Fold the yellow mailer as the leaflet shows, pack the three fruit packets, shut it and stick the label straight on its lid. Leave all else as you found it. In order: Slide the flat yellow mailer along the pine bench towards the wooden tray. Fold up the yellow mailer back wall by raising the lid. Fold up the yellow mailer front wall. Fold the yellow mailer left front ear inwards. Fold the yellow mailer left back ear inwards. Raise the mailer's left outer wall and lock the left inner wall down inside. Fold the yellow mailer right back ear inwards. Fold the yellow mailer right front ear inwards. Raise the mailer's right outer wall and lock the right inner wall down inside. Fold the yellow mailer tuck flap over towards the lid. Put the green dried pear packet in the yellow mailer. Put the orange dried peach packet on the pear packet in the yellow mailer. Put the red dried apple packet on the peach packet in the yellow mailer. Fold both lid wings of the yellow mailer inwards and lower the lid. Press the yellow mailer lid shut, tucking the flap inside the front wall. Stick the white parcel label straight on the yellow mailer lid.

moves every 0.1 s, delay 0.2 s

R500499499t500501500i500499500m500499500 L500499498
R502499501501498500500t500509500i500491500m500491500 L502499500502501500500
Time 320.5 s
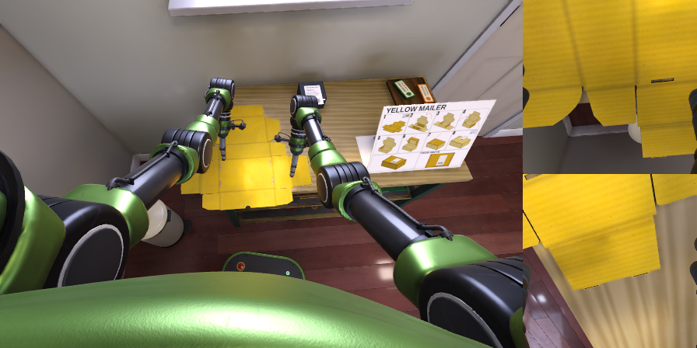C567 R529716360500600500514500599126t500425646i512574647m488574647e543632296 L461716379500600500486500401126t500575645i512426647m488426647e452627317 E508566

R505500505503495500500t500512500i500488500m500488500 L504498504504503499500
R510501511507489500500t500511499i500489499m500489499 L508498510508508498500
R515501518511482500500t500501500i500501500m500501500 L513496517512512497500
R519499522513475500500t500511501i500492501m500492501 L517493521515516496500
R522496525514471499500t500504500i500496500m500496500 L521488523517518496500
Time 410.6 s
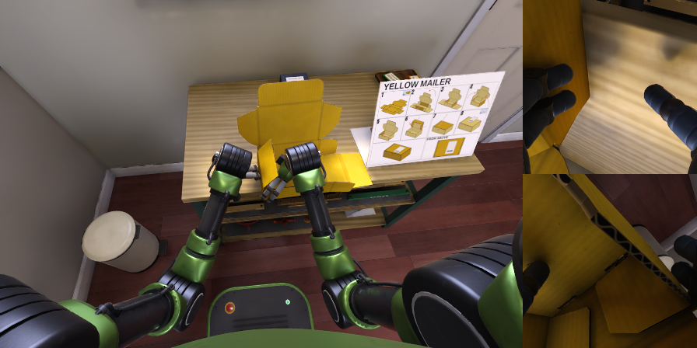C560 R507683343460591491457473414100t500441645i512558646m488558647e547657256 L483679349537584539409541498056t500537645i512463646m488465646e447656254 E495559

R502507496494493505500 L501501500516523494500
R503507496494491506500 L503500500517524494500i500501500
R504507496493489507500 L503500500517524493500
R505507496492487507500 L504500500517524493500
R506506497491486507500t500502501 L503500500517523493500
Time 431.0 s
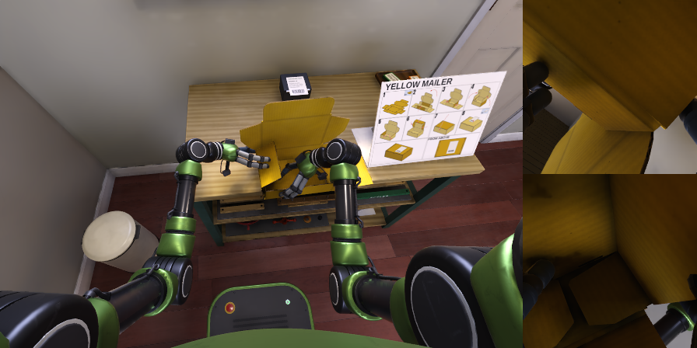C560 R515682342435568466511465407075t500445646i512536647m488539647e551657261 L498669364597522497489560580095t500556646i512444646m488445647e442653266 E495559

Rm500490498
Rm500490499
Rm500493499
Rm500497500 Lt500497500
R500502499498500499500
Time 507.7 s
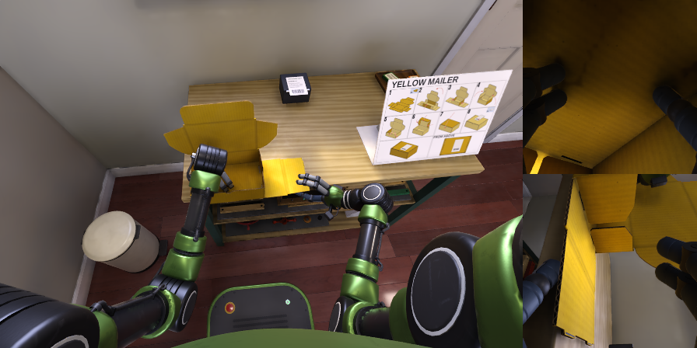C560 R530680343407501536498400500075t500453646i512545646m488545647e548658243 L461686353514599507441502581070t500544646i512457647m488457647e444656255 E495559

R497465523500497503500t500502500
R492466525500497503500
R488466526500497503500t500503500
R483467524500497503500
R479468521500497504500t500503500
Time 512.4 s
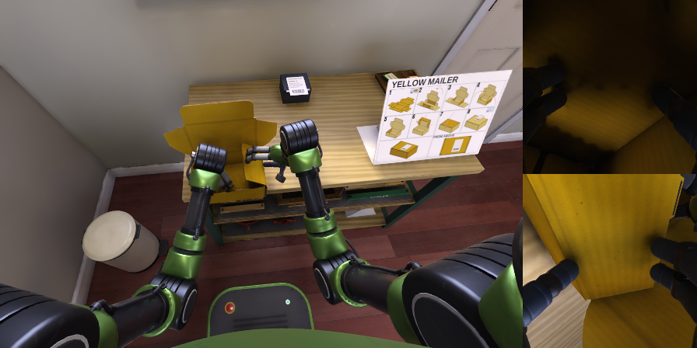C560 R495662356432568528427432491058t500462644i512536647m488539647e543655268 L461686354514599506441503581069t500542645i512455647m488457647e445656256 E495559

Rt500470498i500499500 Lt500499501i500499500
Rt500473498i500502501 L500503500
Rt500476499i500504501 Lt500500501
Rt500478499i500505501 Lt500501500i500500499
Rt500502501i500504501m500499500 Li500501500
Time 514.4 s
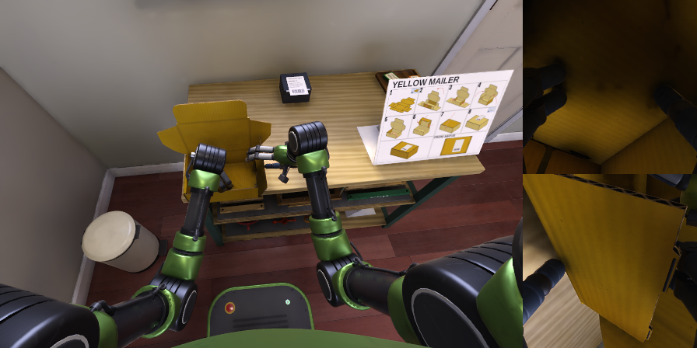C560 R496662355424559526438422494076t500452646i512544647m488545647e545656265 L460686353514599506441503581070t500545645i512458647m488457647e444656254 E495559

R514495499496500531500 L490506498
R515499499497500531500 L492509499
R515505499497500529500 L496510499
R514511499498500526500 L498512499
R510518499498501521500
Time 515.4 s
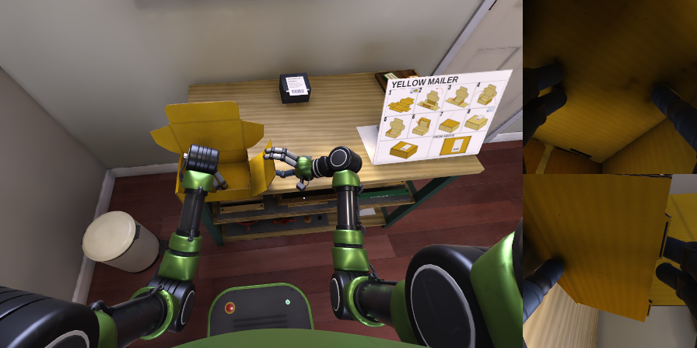C560 R503667356403505524495400500076t500453646i512546647m488545647e550657257 L456687354514599507442502582069t500543645i512455646m488457647e443656254 E495559

R482507498501500490500 Lt500503502
R480504498501500484500
R481501498502500477500 Lt500504501i500504501
R481500499502500473500t500501500
R482500499503500470500t500501500m500499500 Li500503501
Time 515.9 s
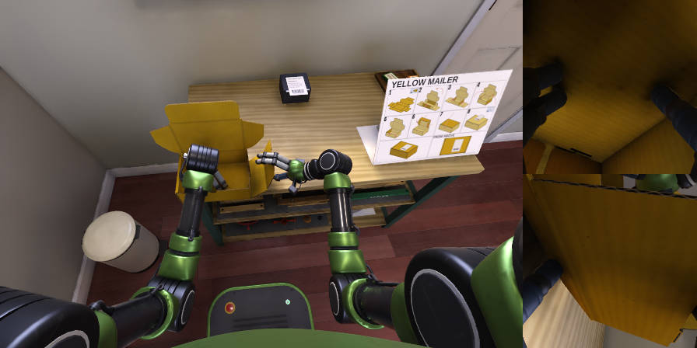C560 R496671355405522524477403498078t500452646i512548646m488545647e549657257 L455686354513599507443502582069t500543646i512456646m488457647e443656255 E495559

R482500499503500469500t500505500i500495501m500496500
R482502499503500469500t500506500i500494501m500495500
R483504499503500469500t500506500i500494500 Li500503502
R484507499503500470500
R486510499503500472500t500505500 Lt500504500
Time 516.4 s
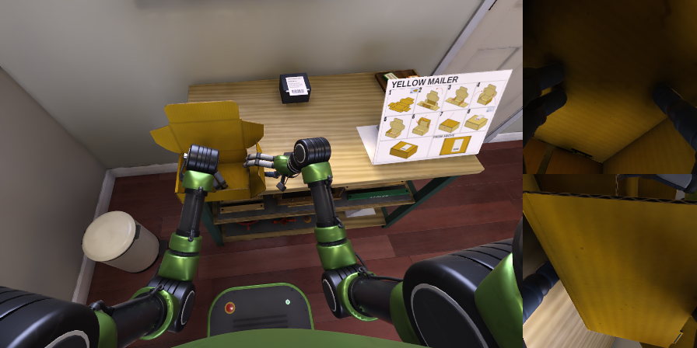C560 R491672355420555525442419495073t500454646i512545646m488542647e546657262 L456686354513599507443502582070t500544646i512457646m488457647e443656255 E495559

R489511500503500478500t500503500i500498501m500500499
R493510500502500484500t500501500i500500501m500501500
R496507500501500490500m500502500
R498504500501500495500t500499500m500502500
R499502500i500499500m500502500
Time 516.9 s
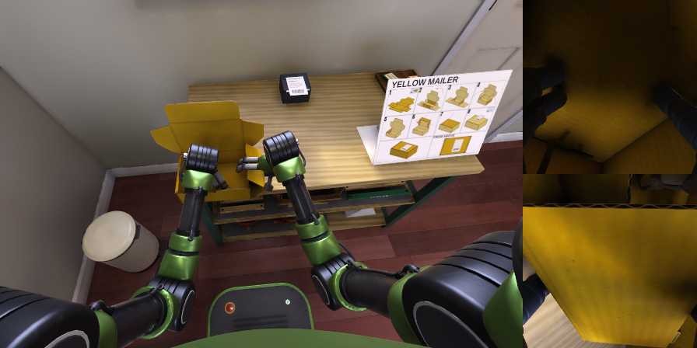C560 R487676354440575527421439493071t500455645i512545647m488542647e541655266 L456686354514599507443503582070t500544645i512457647m488457647e443656255 E495559

Rt500498500i500500499
Ri500501500m500503500
hold
Rt500498500i500502500m500503500
Rt500490500i500510500m500511500 L500510498
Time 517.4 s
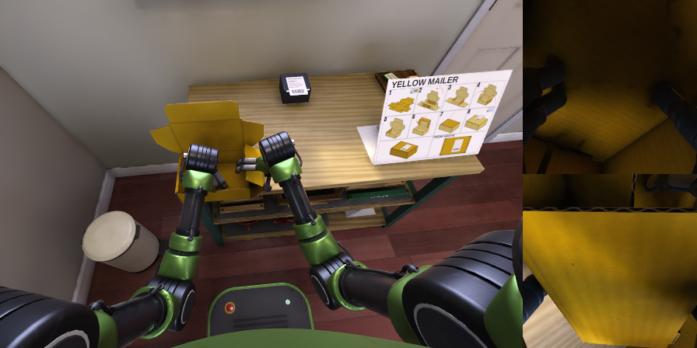C560 R487676354441576527420441493076t500453646i512547646m488545646e541655266 L456686354514599507443503582070t500544645i512457647m488457647e443656255 E495559

Rt500482500i500521499m500519500 L499507498
R499499500t500480500i500525499m500522500 L497502499i500502501
R499498500t500484500i500523497 L494497499500500500500
R500496500i500516497 L488496498500501500500
R500496499 L483496498500502500500
R500495499500500501500i500502500m500501500 L482500497t500499500i500499499
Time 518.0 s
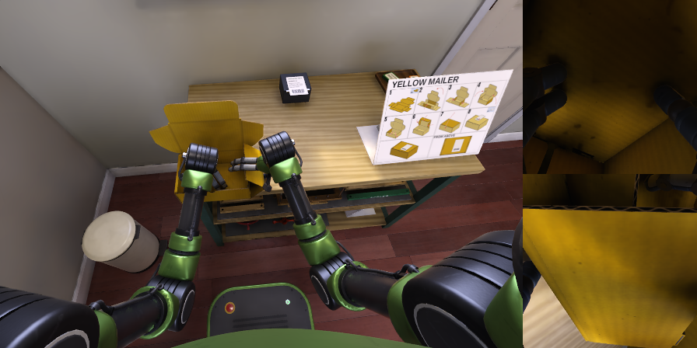C560 R487676354441576527420441493126t500429646i512579644m488570647e541655265 L454686353514599506443503582072t500547646i512459648m488457647e443656254 E495559

R500495498500500502500i500497502 L485506498500502500500t500497500
R501492499500500506500i500494502 L491510498i500498499
R501489499499501512500i500492503 L495510499
R502486499499501519500i500492502 L498511498t500499500
R501483499498502525500i500494502
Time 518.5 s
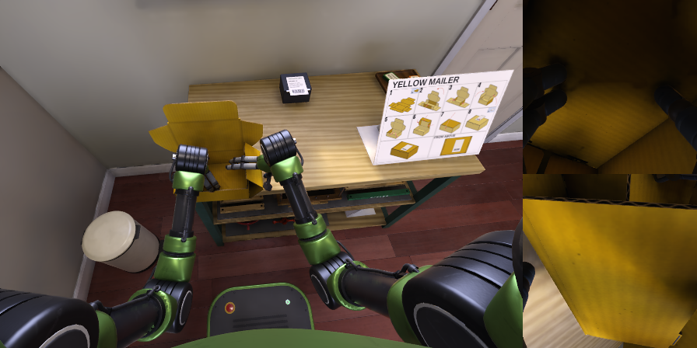C560 R487674354438574527422438493126t500428646i512578645m488571647e542655265 L449686353514599506445503583070t500544645i512458647m488457647e442656253 E495559

R500481499498502528500i500495501
R499481499498502529500
R497483499498501527500i500499500
R496484499498500524500
R495488498499500519500 Li500501502
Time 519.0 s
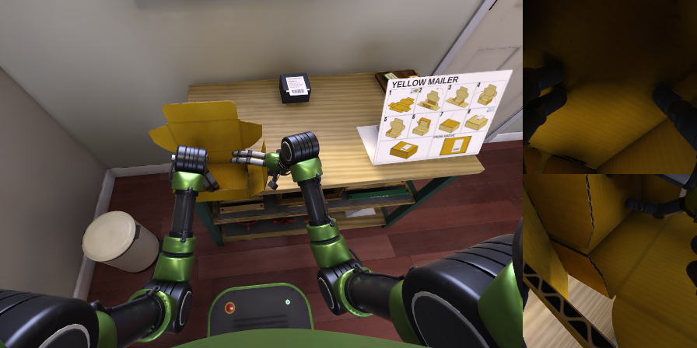C560 R487666354418550527448415497125t500428646i512570647m488571647e546657261 L449687353514599507445502583070t500544645i512456646m488457647e442657253 E495559

R496491499499500515500t500501500
R497494499 Lt500501501
Rt500502500
hold
Rt500503501 Lt500501501
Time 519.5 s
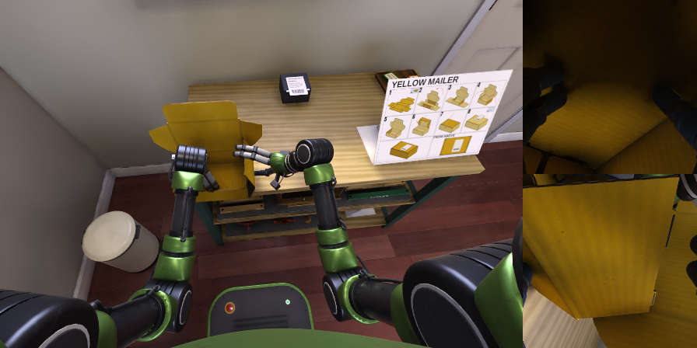C560 R486662353408530527468405498126t500427645i512570647m488571647e547657259 L449686353514599506445502583070t500544645i512457646m488457647e442656253 E495559

Li500501501
Rt500503501
hold
R498500500500500501500t500503501
R496501500500500503500
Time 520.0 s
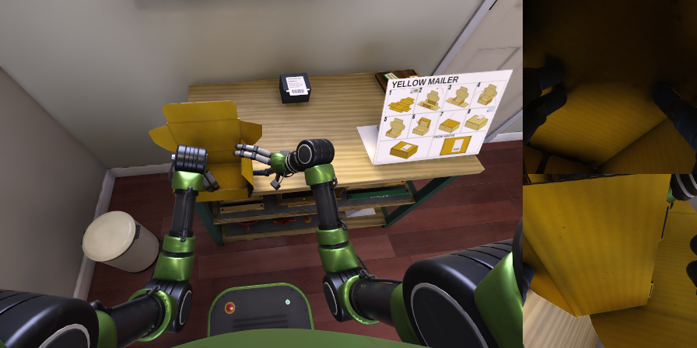C560 R485661353408530527469405498126t500428645i512570647m488571647e547657259 L449686353514599506445502583070t500544646i512457646m488457647e442656253 E495559

R495502500500500504500
R495503500500500505500
R496503501500501504500 Lt500502501
hold
hold
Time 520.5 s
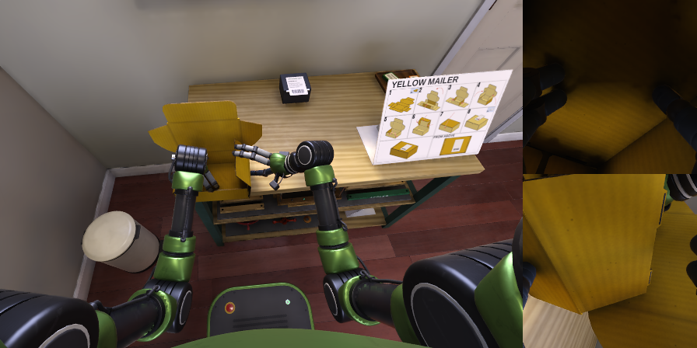C560 R484662354407526527473404498124t500430646i512570647m488571647e547657258 L449686353514599506445502583070t500544646i512457646m488457647e442657253 E495559

Rt500500501
R498500500 Li500501501
Lt500502500
hold
Rt500500499
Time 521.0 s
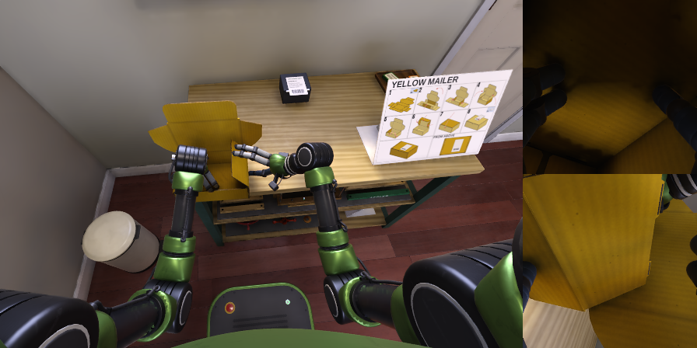C560 R484662354407525527474404498124t500429646i512570647m488571647e547657258 L449686353513599507445502583070t500544646i512457647m488457647e441657253 E495559

R499503500t500506499i500492500m500491500
R501507500t500510499i500488500m500488500
R502510500500500498500t500512500i500489500m500489500
R502512500500500496500t500513500i500489499m500489499
R500512500500499493500t500513501i500489500m500489500
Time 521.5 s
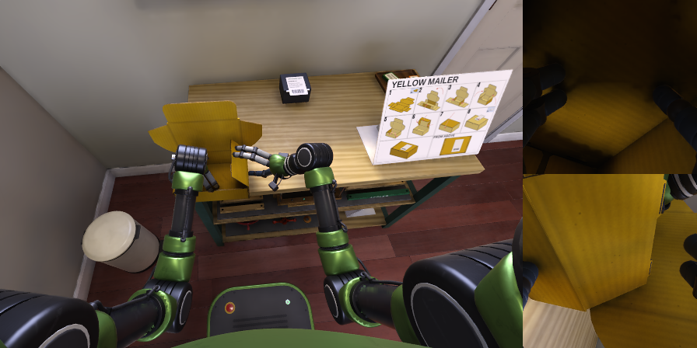C560 R484663354407525527474403498109t500435645i512561647m488561647e548657257 L449686353514599506445502583070t500544645i512457646m488457647e442657253 E495559

R498511500500499491500t500513500i500489500m500489500
R497509500501500488500t500506500i500496500m500496500
R495507500501500486500t500518499i500487500m500487500
R493505500501500482500t500531495i500476497m500476497
R490504499501500479500t500532494i500473497m500474497
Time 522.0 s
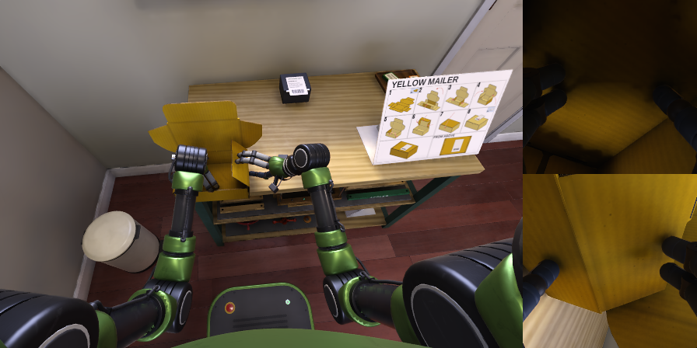C560 R484668354410535527463407498080t500451645i512548647m488548647e547657258 L449686353514599506445502583070t500544645i512457646m488457647e442656253 E495559

R488504499502500476500t500517496i500487498m500488498
R486504499502500475500t500501501i500501501m500503501 Li500500502
R486506499502500475500t500505501i500495500m500497501 Li500499502
R487509499501500475500t500499502i500498501m500499501 Lt500498501i500498502
R489511499501500478500t500499501i500498500m500498500
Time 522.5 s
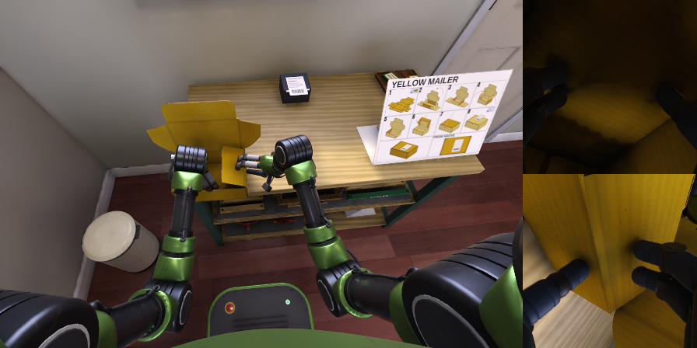C560 R482670354425560528437423496037t500474643i512528645m488527645e542656264 L448686353513599506445502583072t500547645i512459646m488457647e441656254 E495559

R491511499501500482500i500499500m500501500 Lt500499500i500499501m500501500
R494508500501500488500t500498501i500501501m500502501 Lt500495500i500502500m500504500
Rt500498501i500501501m500503501 Lt500490499i500506499m500507499
Rt500498501 Lt500487499i500509499m500509499
Rm500502500 Lt500488500i500507500m500505500
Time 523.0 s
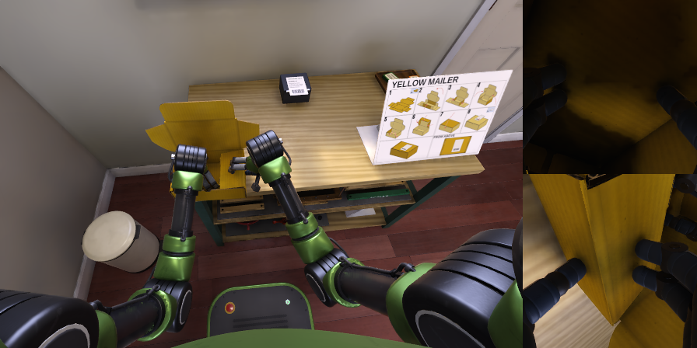C560 R479674353443577529419442495039t500471644i512529646m488526646e537655268 L448686353513599506445502583071t500547645i512458646m488459647e442656254 E495559

Rt500499500i500501500 Lt500491500i500505500m500499500
Rt500499500m500501500 Lt500495501i500504501m500496501
R499502499500500499500t500501500i500499500 Lt500499501i500501501m500495500
R499505498500500496500t500505499i500496500m500497500 L501510497499500498500t500501501m500496500
R499507497500501492500 Li500500501m500497500
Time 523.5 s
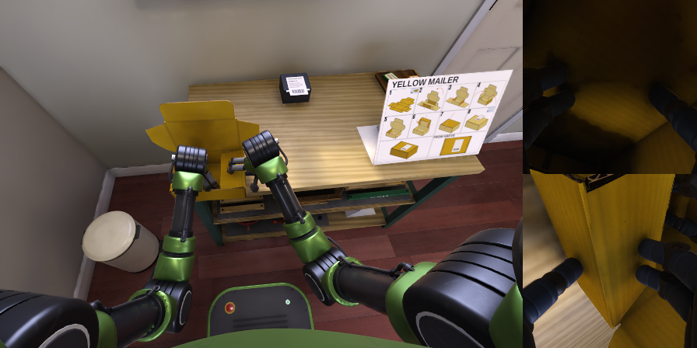C560 R479674353444577529418443495044t500469645i512531646m488528646e537654268 L449687353513599507445502583062t500540645i512459645m488463647e442657253 E495559

R499510496500501489500t500505499i500495499 L500510497500500497500t500502500
R499512495500501486500i500494499m500497499 L500510497500500497500i500499501m500498500
R499513494501501485500t500504500 L500510498500500497500
R499514493501500484500 L500510498500500497500t500502501
R499514494501500484500t500502500m500498500 L500510498500500497500
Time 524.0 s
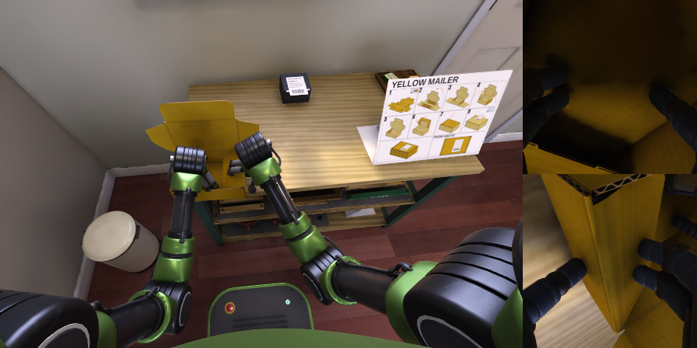C560 R479677353454583530412453496037t500473644i512529646m488525646e534654269 L448687353515599507445502583065t500541645i512459645m488459647e441657252 E495559

R500513495500500485500 L500510498500499497500
R500511496500499488500t500504499i500494499m500496500 L500510498500499497500
R501508497500497491500t500505499m500495499 L500510497500500497500
R502506498501496494500i500494499m500494499 L500510497500500497500
R502505498501495495500t500504499
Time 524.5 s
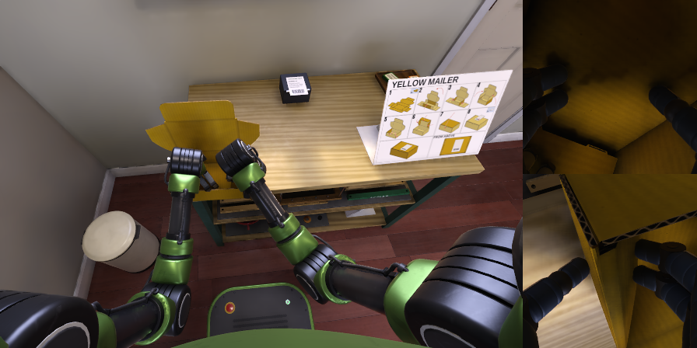C560 R479681351471590531405471495032t500476644i512526646m488524646e531653270 L448686353518598509445503583065t500541645i512459645m488458647e441657251 E495559

R501504498501496496500i500495500m500495500 L501510498499499498500
R501503499500496497500t500504500
R501502499500497498500i500496500 L501510498
R501502499t500504499i500496499m500496499
Rt500505499i500495499
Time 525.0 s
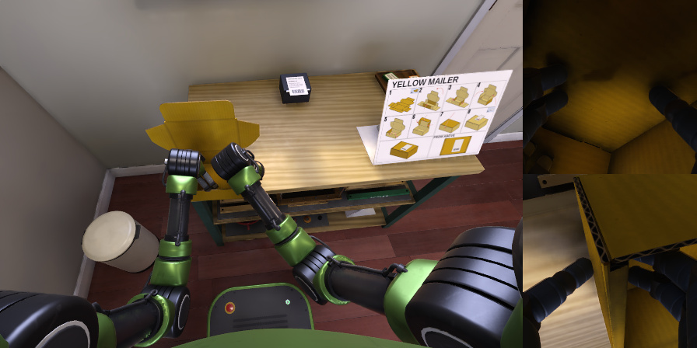C560 R480683350474592531403477489024t500479644i512522646m488520646e531653269 L448686353520597510445503583065t500541645i512459646m488458647e441657251 E495559

hold
hold
Rt500512496i500489497m500490498
Rt500513495m500489497
R500502500t500514495i500488496m500489497
R499501500500499501500t500515494i500488496m500489497
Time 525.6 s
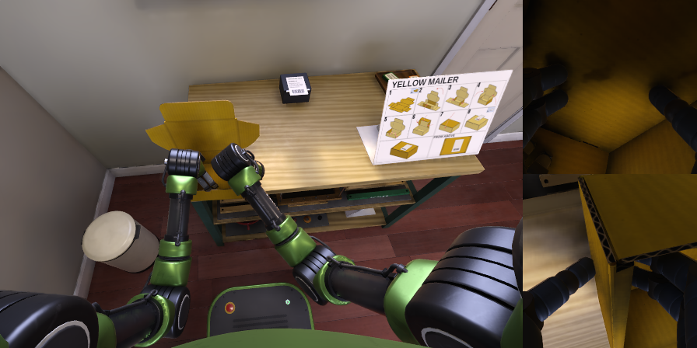C560 R480683350475592531403477488020t500481644i512520646m488518646e531653269 L448686353520597510445503583065t500541645i512459646m488458647e441657251 E495559

R500501500500498502500t500516494i500488496
R501500500500498504500i500487496m500488496
R502499500499497507500t500517493i500486496
R503498500499497509500
R503497500499497510500t500518492i500485494m500486495
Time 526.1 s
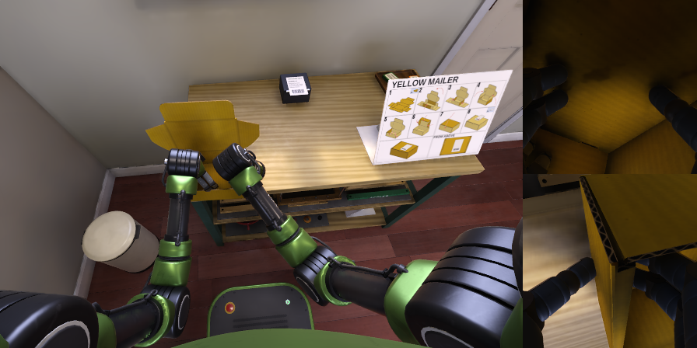C560 R480683350472591530404475487019t500482643i512519646m488517646e532654268 L448686353520597510445503583065t500541645i512459646m488458647e441657251 E495559

R504496500500497510500t500519492i500483494m500485495
R503495500500497509500t500519492i500483493m500484494
R502494500500497507500t500520491i500484493m500485494
Rt500520491i500486494m500485494
Rt500521490i500487495
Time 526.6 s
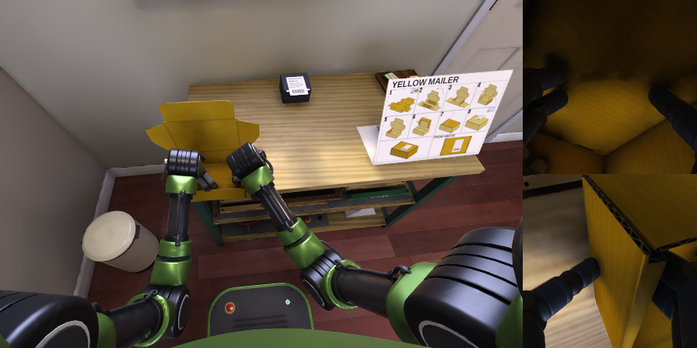C560 R482682350459587528409463483009t500486642i512512645m488512645e536655266 L448686353520597510445503583065t500540645i512459646m488458647e441657250 E495559

Rt500520490i500488495m500487494 L501511498499500499500
Rt500521490i500486495m500485494
Rt500522489i500486494m500484493
Rt500522488i500485493
Rt500524487i500484492m500483492
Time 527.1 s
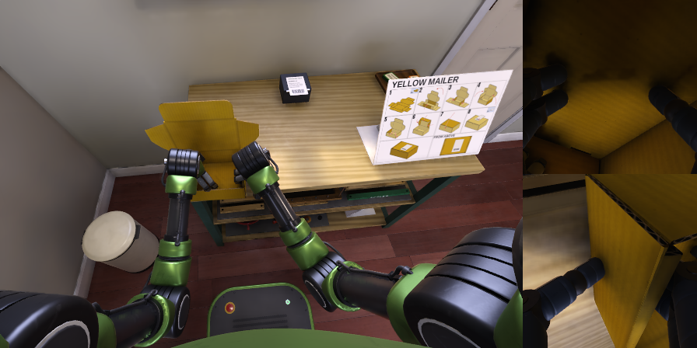C560 R482682350457586527410461482004t500488642i512510645m488510645e537655265 L448686353520597510445503583065t500541645i512459645m488458647e441657251 E495559

hold
R499497500501501499500t500513494i500491496m500491496
R498498500501501497500t500499500i500499500m500500499
R497500500501503493500t500498500i500502500m500502500
R496502500501505488500t500498500i500503500m500503500
R496504500501506486500
R496505500500505487500
R497504500500503490500
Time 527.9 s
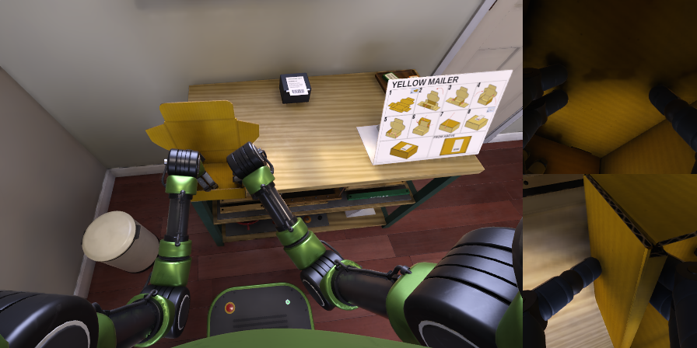C560 R481682350465589529406468485010t500485643i512512645m488512645e533654268 L448686353520597510445503583065t500541645i512459645m488458647e441657251 E495559

R498503500500502494500
Rt500501499
hold
Rt500502499
hold
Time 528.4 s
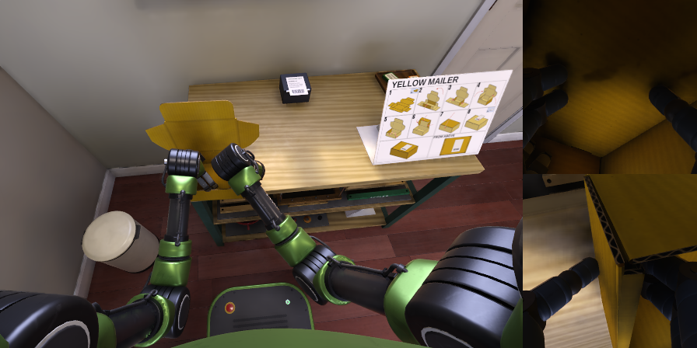C560 R481683351476592531403479489012t500484643i512513645m488513646e531653269 L448686353520597510445503583065t500541645i512459645m488458647e441657251 E495559

Rt500494503i500499502m500498501
hold
Ri500497501m500497501
Ri500495500m500496500
Rt500499500i500494500m500495500
Ri500495500m500495500
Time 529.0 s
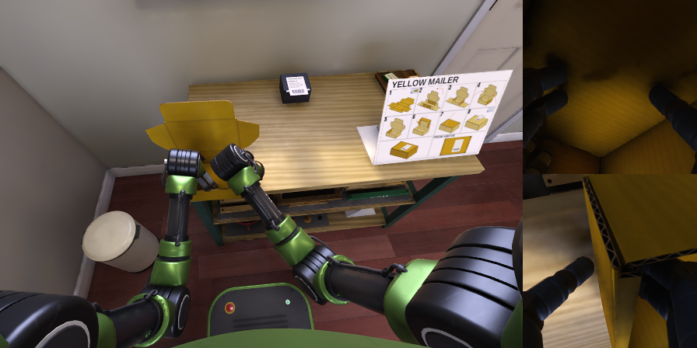C560 R481683350476592531403479489015t500478645i512511647m488510647e531653269 L448686353521597510445503583065t500541645i512459645m488458647e441657251 E495559

Ri500495500m500495500
Rt500509497i500494497m500495497
Rt500520492i500486492m500487492
R501500500t500529485i500479487m500479487
Rt500528485i500477486m500478487
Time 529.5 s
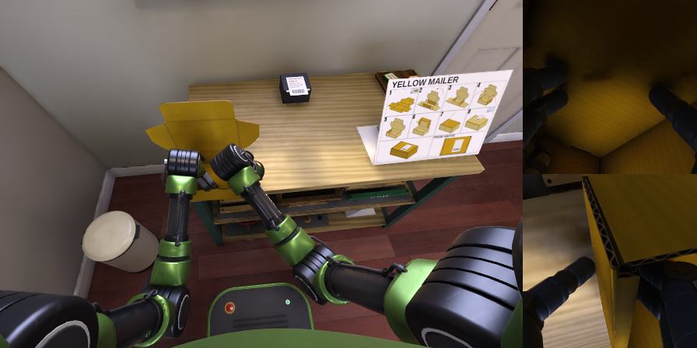C560 R481683350476592531403479489005t500483644i512505646m488505646e531653269 L448686353521597510445503583065t500541645i512459645m488458647e441657251 E495559

R501498499500499502500m500477487
R501497499500499504500i500477486
R502496499500498507500
R502495499500497509500
R503494499500496511500
